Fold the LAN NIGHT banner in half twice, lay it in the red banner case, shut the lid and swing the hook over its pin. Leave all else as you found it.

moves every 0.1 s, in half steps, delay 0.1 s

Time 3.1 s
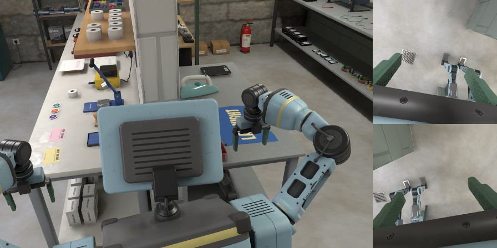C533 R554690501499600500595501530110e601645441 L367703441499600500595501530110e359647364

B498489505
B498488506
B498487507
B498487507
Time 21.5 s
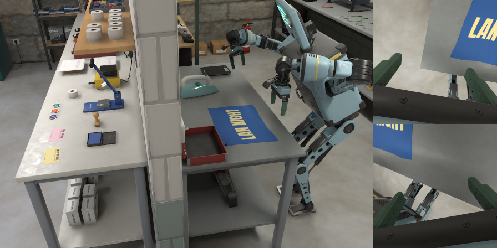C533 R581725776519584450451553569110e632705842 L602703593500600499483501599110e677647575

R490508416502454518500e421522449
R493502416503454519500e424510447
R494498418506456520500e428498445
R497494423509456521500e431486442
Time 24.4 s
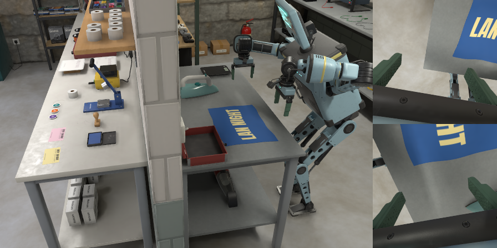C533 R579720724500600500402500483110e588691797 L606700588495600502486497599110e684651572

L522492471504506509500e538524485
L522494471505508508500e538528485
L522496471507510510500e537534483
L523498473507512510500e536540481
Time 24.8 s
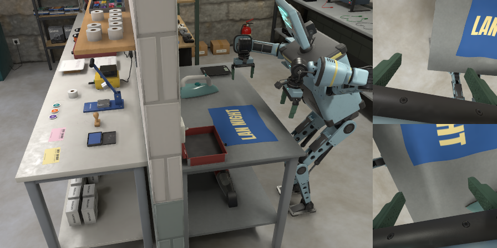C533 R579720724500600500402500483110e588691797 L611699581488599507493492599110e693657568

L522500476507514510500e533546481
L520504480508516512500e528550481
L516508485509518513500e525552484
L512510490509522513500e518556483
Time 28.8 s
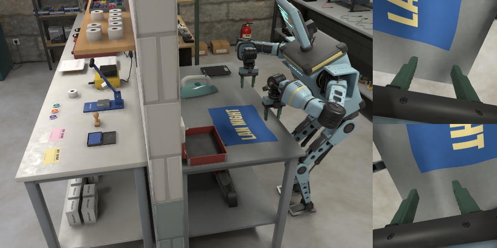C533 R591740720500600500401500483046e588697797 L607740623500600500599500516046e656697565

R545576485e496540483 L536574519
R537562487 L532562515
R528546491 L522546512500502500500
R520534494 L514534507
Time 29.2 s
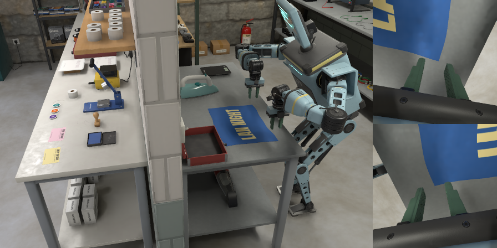C533 R598753717500600501401500484035e588703794 L614753626500600500599500516035e658701564

R509518496 L508518504
R502504499
hold
hold
R497514499 L500514500
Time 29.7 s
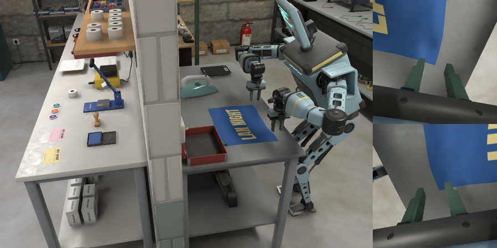C533 R600756717500600501401500484035e588706793 L615756627500600500599500516035e659703564

R497528499 L500530500
R497542499 L501542502
R494548499 L501548502
R496546498 L503546501
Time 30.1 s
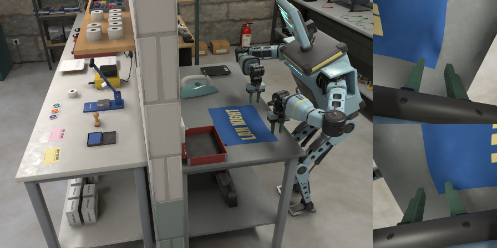C533 R599763716500600501401500484035e589711793 L615763627500600500599500515035e659707564

R499536498 L501536502
R500526500 L500524500
R501524502 L500516500
L500512500500500500500
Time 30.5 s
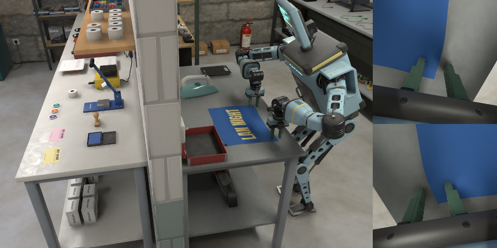C533 R599768716498600500401498484035e589713793 L616769628499600500599501515035e660709565

hold
hold
R496514501501500494492 L496508498501500497492
R493506500501500494483 L492506498501500497483
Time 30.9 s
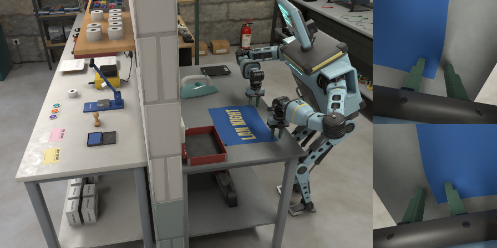C533 R599768716497600500401498484035e589713793 L616769628498600500599502515033e660709565

R490504499 L492506498
R496506501501500494491 L494506499501500497491
R492506498501500497500 L492506498
R492506498501500497495 L492506498501500497495
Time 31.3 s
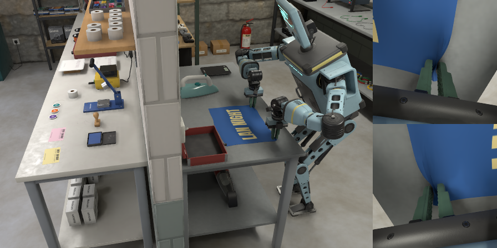C533 R597767716499600500401499484008e589712793 L613769627499600500599501516007e659709565

R489506498 L489506498
R490506499 L489506498
R490506499500500500500
R496504501e498494501 L497504499
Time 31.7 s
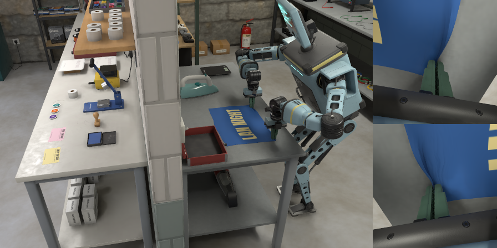C533 R595767716500600500401500484003e589712793 L612769627500600500599500516002e658709565

R516498506e501492504 L519498500
R537490512 L537492502
R525486510 L526486502
R497486502 L501484497
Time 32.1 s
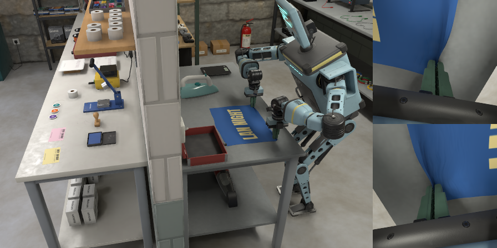C533 R600766717500600500401500484003e589711794 L617768627499600500599501516002e661708564

R474482498 L477482494
R467476498 L467478490
R467476498 L470476491
R474482500 L476480492
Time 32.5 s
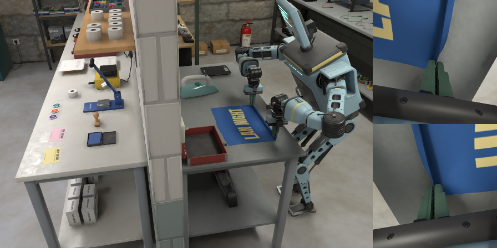C533 R595762716500600500401500484003e588708794 L612764626500600500599500516002e658707565

R486490500 L485490495
L495498496
L501500497
R499500503
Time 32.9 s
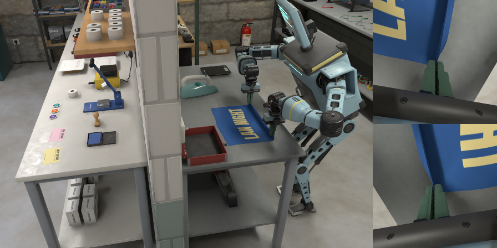C533 R592760716500600500401500484003e588707794 L609762625500600500599500516002e657706565

R494496502 L498496497
R474478498 L477478494e484488505
R451458494 L456458491e472478509
R434444491 L439446487499502498500
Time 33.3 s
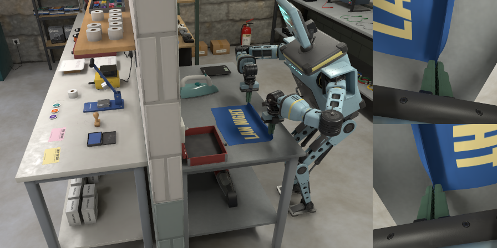C533 R587755715500600500401500484003e587705793 L604757625500600500599500516002e654704566

R426438489501500497500 L432440487499502496500
R419444489503500493500 L425446487501500494500
R411458489504500492500e487470463 L419460486502500492500
R407486487503500493500e488484456 L414488485501500490500
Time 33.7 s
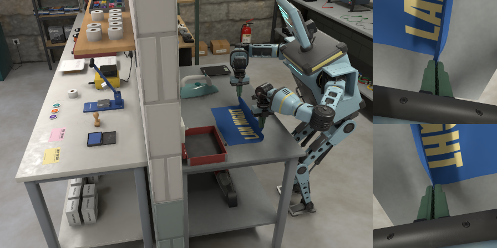C533 R572744713504600501401504483003e586700789 L590747622503600501599497515002e647701569

R407516487503500493500e489502450 L414516485501500490500
R416544488502500492500e491516451 L419542486502500492500
R421560489502500492500e493522445 L426558489502500492500
R425568487503500493500 L429564490501500490500
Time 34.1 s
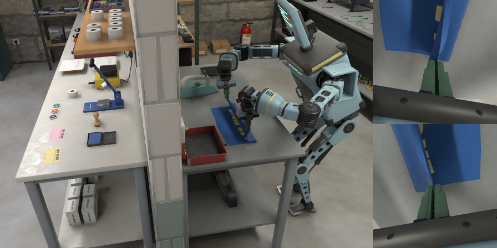C533 R552751709513599502402513483003e583700776 L570753619512599503598488515002e631703581

R427566488504500492500 L431564490499500491500
R436556490504500492500 L441554491500500493500
R447544492503500493500 L452544493502500492500
R458532494 L462534494
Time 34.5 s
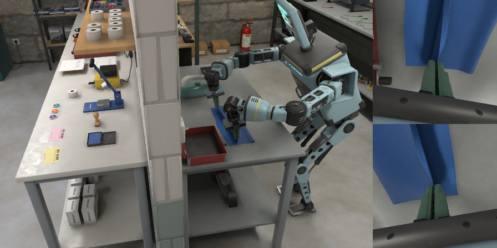C533 R539762706519598504403520484003e583704762 L558764617518598504597481515002e623707590

R469524496502500499500 L471524495499500498500
R482514498 L482512498
R492504498501500502510 L493504500500500500510
R496500501499500506500 L497500499499500503500
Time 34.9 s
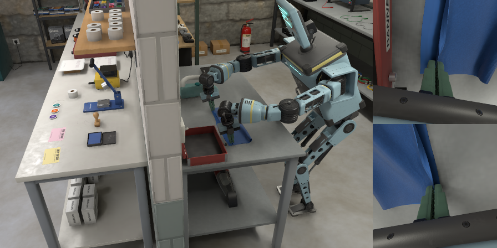C533 R534766705521598504404521484003e585706749 L553768616520598504597480515010e617708599

R497500499498500508513 L496500498498500508505
R492500498499500513500 L491500497497500514500
R485498495498500518500 L484498498498500518500e515494478
R482494495495500522500 L482494498495500522500e515490476
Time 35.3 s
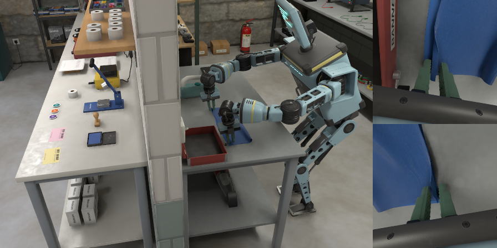C533 R532766705511599503402511484016e584706755 L551768616511599502598489515015e620708596

R482488498495500522500 L481488496495498522500
R487472499497500514500 L488478496497498514500
R496454501 L496466501
R507436507496502501500e495466529 L503454501501490502500
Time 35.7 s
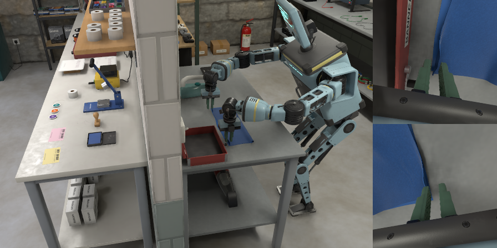C533 R529760705500600501401500484016e583703760 L548763616500600500599500516015e622705592

R517426518490502499500e495462554 L508448502502476499500
R531432537487504499500 L523448502501466497500
R547448550488504496503 L537458505501464497504
R553460559488504496500 L548472504502462499500
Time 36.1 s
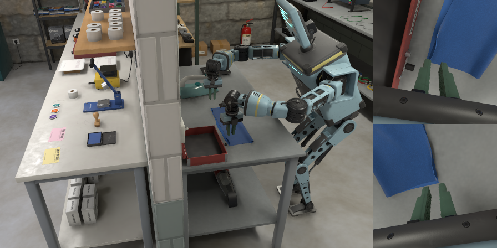C533 R536745712500600493401499486018e583697777 L553752616500600501593499538019e624702588

R554464560487504499500 L557486506502462499504
R556466564487504499500 L561494505502462499500e539498460
R558466563486504497500 L562496507502460496504
R555466562488504496500 L560496508502460496500
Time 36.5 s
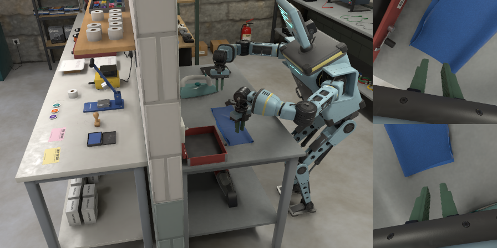C533 R547737726500599483401498489019e589697800 L566750618500600502578498563027e633702579

R555466562488504496504 L559496506503462498504
R556466564486504497500e552492586 L561498505502462499500
R556466564486502497500e558490581 L562498507501462497504
R556464564488504496500 L560496508502462496500
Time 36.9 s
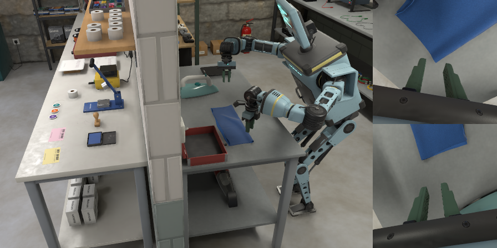C533 R559730740500596473400498492023e600696818 L580749619500600504556496583035e642702573

R552464561487504499503 L558494508503460498504
R552468561487504499500 L562500507502460496500
R555464562486504497500 L561496505501462497504
R555464562488504496500 L559496506502462499500
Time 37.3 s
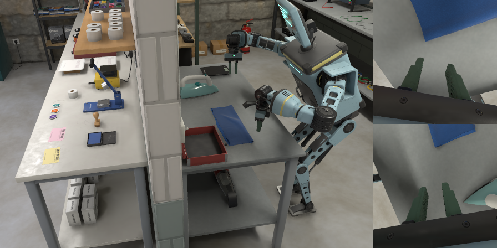C533 R571722754500593464400499496026e616694833 L593748621500600506529494596043e651702568

R552466561489502498500 L558496508502462499503
R545470554487502499500 L552498506502462496500
R537476542487504499503 L542498506502462496500
R526480533487504499500 L531498504502462499500
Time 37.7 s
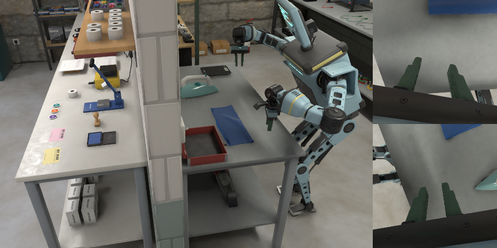C533 R580716765500590456400499498026e629693841 L603748622499600507504493600046e657702565

R520486523489504498500 L523500502502464499500
R512494514493502497500 L513500501502476499500
R503498505497500499500
hold
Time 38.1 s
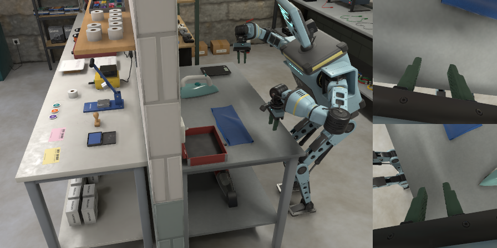C533 R584714769500587450400500500029e639692845 L608747623498600508482492598046e661701563

hold
hold
hold
B503500500
B514500500
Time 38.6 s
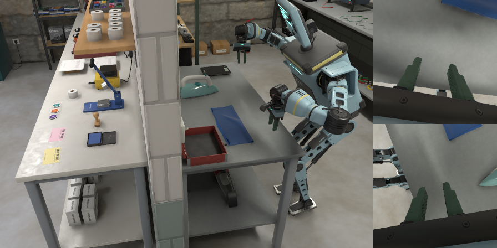C533 R584713769500587450400500500029e639692845 L607747623498600508483492598046e661701563

B529500500
B543500500
B552500501
B554500501
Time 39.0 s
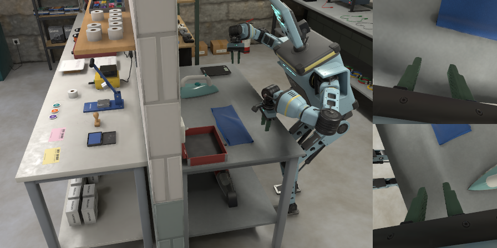C533 R570713767500587450400500500029e628692843 L594747621498600508483492598046e650701561

B550500500
B540500500
B526500500
B511500500
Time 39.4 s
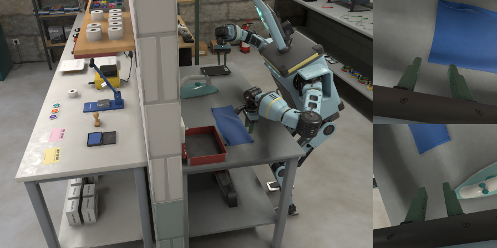C533 R549714763500587450400500500029e606692839 L573748617499600508482492598046e629701557

hold
hold
hold
hold
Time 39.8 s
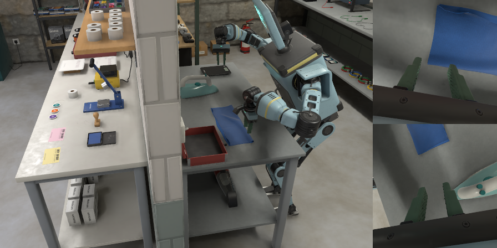C533 R550713763500587450400500500029e604692839 L573747617498600508482492598046e627701557

hold
hold
hold
L491520501
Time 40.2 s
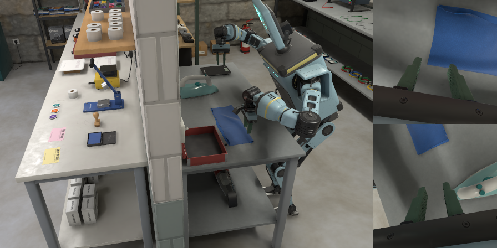C533 R549713763500587450400500500029e604692839 L573747617498600508482492598046e626701557

L479544502
L471564503
L466572503
L475568502
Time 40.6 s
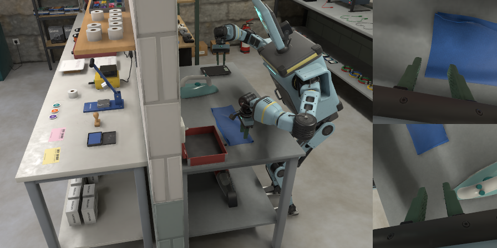C533 R549714763500587450400500500029e604692839 L568758617499600508483492598046e624705558

L487558502
L494540499
L498524501501502502489
L499512506
